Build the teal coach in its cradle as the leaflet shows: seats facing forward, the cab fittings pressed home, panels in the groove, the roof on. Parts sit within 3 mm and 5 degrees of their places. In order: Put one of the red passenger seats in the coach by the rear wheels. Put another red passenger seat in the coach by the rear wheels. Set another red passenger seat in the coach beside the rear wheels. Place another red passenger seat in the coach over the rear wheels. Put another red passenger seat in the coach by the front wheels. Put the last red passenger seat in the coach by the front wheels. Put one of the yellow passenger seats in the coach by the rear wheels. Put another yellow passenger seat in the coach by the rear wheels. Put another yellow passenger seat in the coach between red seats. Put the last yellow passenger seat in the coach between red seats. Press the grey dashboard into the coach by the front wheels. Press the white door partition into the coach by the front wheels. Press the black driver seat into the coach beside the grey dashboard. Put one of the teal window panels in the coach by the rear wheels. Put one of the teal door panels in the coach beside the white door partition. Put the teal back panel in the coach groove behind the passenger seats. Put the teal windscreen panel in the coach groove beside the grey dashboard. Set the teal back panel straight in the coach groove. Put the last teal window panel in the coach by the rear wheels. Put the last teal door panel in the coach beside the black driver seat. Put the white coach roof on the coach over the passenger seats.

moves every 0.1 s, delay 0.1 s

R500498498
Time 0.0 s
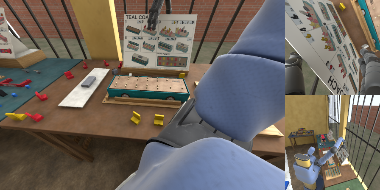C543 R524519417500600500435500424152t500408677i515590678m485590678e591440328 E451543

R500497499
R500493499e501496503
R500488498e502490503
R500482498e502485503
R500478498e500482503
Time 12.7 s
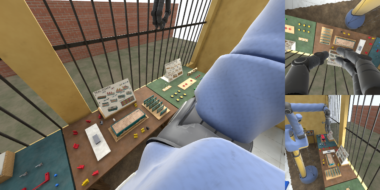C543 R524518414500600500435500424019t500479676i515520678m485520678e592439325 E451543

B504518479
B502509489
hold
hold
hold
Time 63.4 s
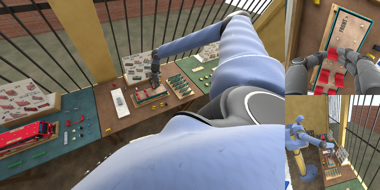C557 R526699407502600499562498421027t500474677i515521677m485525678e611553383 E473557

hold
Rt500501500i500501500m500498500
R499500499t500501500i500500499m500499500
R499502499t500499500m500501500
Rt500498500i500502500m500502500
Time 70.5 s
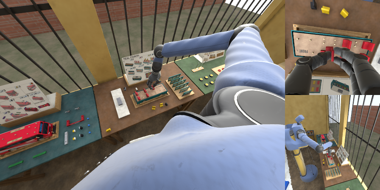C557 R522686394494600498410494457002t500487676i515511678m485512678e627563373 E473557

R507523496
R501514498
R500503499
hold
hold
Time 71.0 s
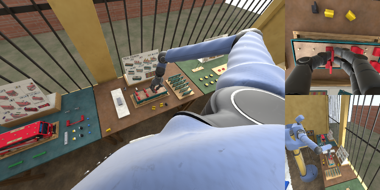C557 R530697392494600497408494461002t500487676i515511678m485512678e630566370 E473557

R500499498500502501500
R500500498500503502500
R500501499500502502500
R500502499
R499504499
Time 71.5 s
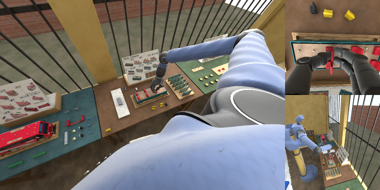C557 R530697392492600497407492464002t500487676i515511678m485512678e631566369 E473557

R499505498
R499503498
hold
hold
hold
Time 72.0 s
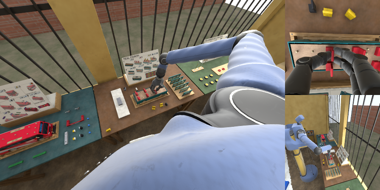C557 R530700392492600497407491464002t500487676i515511678m485512678e631567369 E473557

hold
R500501499t500508497i500492497m500494498e499498500
R500503499t500503499i500497499m500498499
Rt500499500i500501500m500501500
R500500498t500498500i500502500m500502500
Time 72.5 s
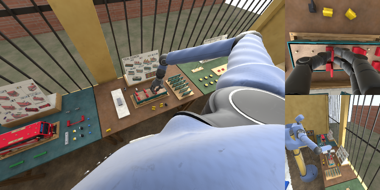C557 R530702392492600497407491464003t500487676i515511678m485513678e630568370 E473557

Rt500497500i500503500m500503500
R500499499t500496500i500504500m500504500
Rt500496500i500505500
Rt500497500
Rt500498500
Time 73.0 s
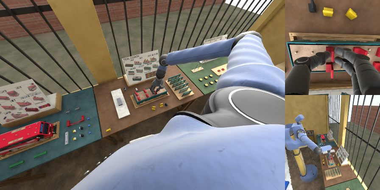C557 R530703392492600497407491464011t500483677i515515678m485517678e631568370 E473557

R499492498
R499480497
R498475488500493500500t500498500i500502500m500502500
R496478473500480499500
R495488463501472498500
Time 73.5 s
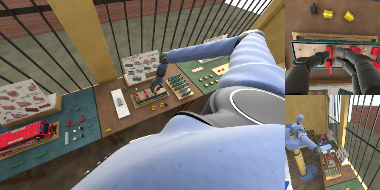C557 R530696389492600497409491460016t500480677i515519678m485518678e632566368 E473557

R493501458501469499500e494502504
R493513456500469499500e492506506
R494520459500469499500e487512507
R496525461500469499500
R496527464500470499500
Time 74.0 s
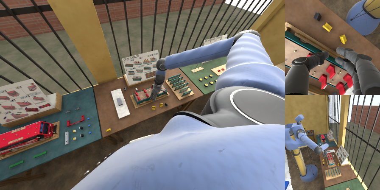C557 R527699368496600495445494417019t500478677i515520678m485520678e628568372 E473557

R497525471500475499500
R497519481500481500500
R499512489500489500500
R500505495500496500500
hold
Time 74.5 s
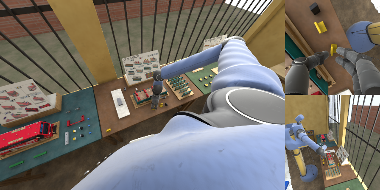C557 R526711355500600494484494401019t500478677i515520678m485520678e621577375 E473557

hold
R499498499
hold
R499500499t500504500i500495500m500495500
R500506500t500505500i500494500
R500513500501501500500t500505500i500494500m500495500e500505499
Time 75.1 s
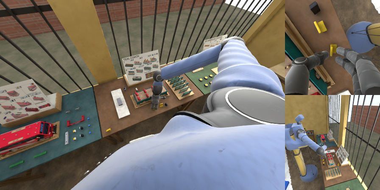C557 R526712355499600494485494401019t500479677i515520678m485520678e621577375 E473557

R500516499t500505500i500494500m500494500e499505500
R500515498t500505500i500494500m500495500
R500508499t500505500i500494500m500494500
Rt500502499i500498499m500498499
R499499498t500506497i500495497m500495497
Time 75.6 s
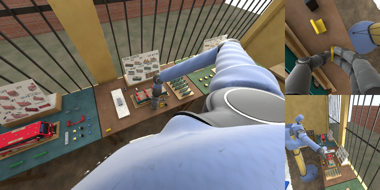C557 R526719355500600495484495401004t500486677i515512679m485512679e619580375 E473557

R499498498500499500500t500511495i500492496m500492496
R498490500500493500500t500512495i500491496m500491496
R497481501500486500500i500490496
R493474505500477500500
R489470509500471500500
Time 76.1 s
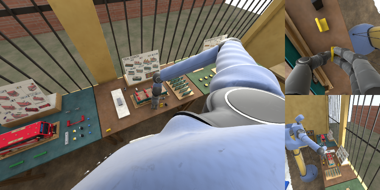C557 R525715356500600495495495400002t500487676i515511678m485512678e619578376 E473557

R486468512500468499500e489483511
R485468514500467499500e485482512
R484469515500467499500e485481512
R484470514500467499500e486482511
R481472517500466499500e483483512
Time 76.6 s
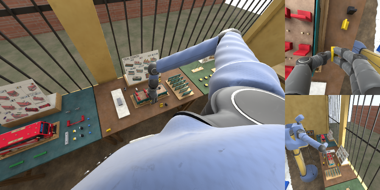C557 R519699363502600496553495415002t500487676i515511678m485512678e613569381 E473557

R479477519500467499500
R477482521500468499500
R476486523500468500500
R475491524500467500500
R474496524500467500500e476494510
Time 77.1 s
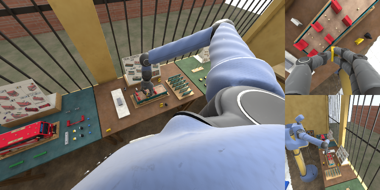C557 R507688375505600498593495464002t500487676i515511678m485512678e601562388 E473557

R474499524501468500500e474493510
R475501524501468500500
R479508520500469500500
R483516516500473500500
R490522509501485500500
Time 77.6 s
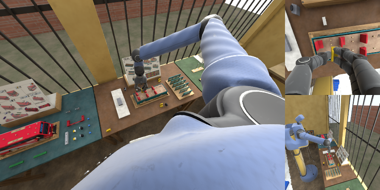C557 R494689389505600501597495526002t500487676i515511678m485512678e587559393 E473557

R496522503501495500500
R500513499501499501500
hold
hold
R499498498
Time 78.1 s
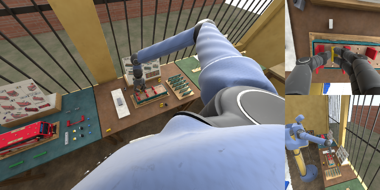C557 R491698391505600502592495539002t500487676i515511678m485512678e583564394 E473557

hold
R499501499500501500500
R500504500500502500500
R500506499
R500506498
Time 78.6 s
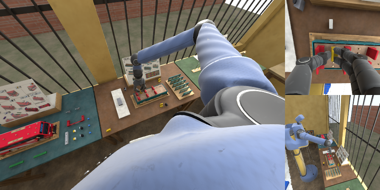C557 R491699392505600502593495538002t500487676i515511678m485512678e583565394 E473557

hold
hold
hold
R499501499t500506497i500495498m500495498
R499503499t500501500i500499500m500499500
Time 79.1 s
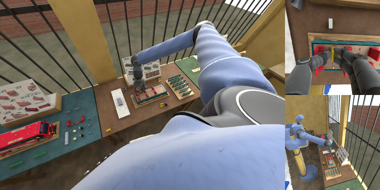C557 R491701392505600502593495537002t500487676i515511678m485512678e583566394 E473557

Rt500498500i500502500m500502500
Rt500497500i500503500m500503500
R500499499t500496500i500504500m500504500
Rt500495500i500506500m500505500
Rt500497500
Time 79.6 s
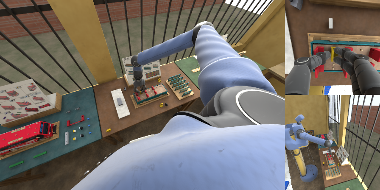C557 R491702392505600502593495537010t500482677i515515679m485515678e583567394 E473557

hold
R499492498500501500500t500498500i500502500m500502500
R498479497m500502500e502487501
R491474487500505500500
R480478472500513500500
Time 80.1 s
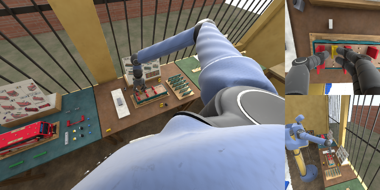C557 R490696391504600502593495535018t500479677i515520679m485520678e583564394 E473557

R471487460500518499500
R465496454500520499500e456496510
R464502453500520500500e452495509
R465503453500520500500e455507505
R467506453499520500500e458516502
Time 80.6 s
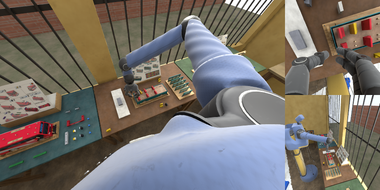C557 R474693369505600501600495501019t500478677i515520679m485520678e565562398 E473557

R466508452500520500500e451513501
R465509453500521500500e445504500
R465509454500520500500e448509497
R465510453500520500500e452518494
R466510454500520500500
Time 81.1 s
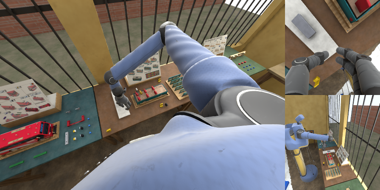C557 R455699343505600498593495463019t500478677i515520679m485520678e535568398 E473557

R467509454500520500500
R467509453500520501500
R466510453500520501500
R466510455500520500500e456521482
R467510455500520500500e449505481
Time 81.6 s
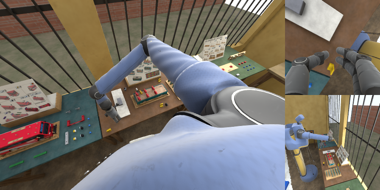C557 R436705318504600496571494430019t500478677i515520679m485520678e508582391 E473557

R468509456500519501500e451503479
R471510460500517501500e462513479
R480512471500513500500e478518484
R489510484500508501500e491514491
R496505493500504501500
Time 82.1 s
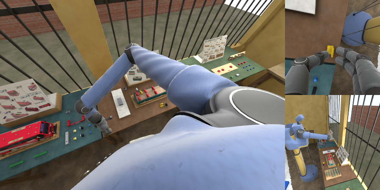C557 R422711299503600495547494412019t500478677i515520679m485520678e485588380 E473557

hold
hold
hold
R499499499
hold
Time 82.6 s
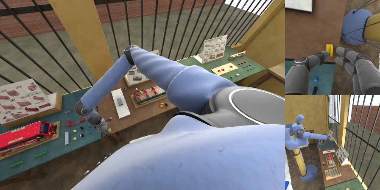C557 R421712298503600495545495411019t500478677i515520679m485520678e484590379 E473557

hold
R500499500
hold
hold
hold
R499508498t500505500i500494500m500495500
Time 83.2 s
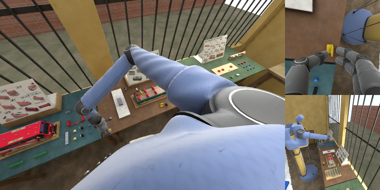C557 R421712298503600495545495411019t500478677i515520679m485520678e484590379 E473557

R499515498
R500517498t500505500i500494500m500495500
R500514499t500505500i500494500m500494500
R500508499t500505500i500494500m500495500
R499502499t500505500i500494500m500494500
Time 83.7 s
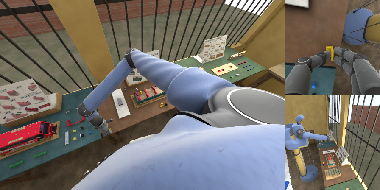C557 R421719298503600495545494411005t500485677i515512679m485513679e485594378 E473557

Rt500503498i500497498m500497498
R500498500500501500500t500507496i500494496m500495497
R504488503500505500500t500511494i500491495m500492496
R510478509500510500500t500512495
R521477521500516500500
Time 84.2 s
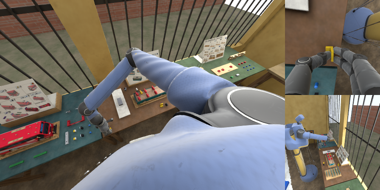C557 R423716299502600495540495408002t500487676i515510678m485512678e486594379 E473557

R532480533500521500500
R537482538500522500500m500491497e558485527
R538482539500522500500e559482524
R538482538500523500500
R538482538500523499500
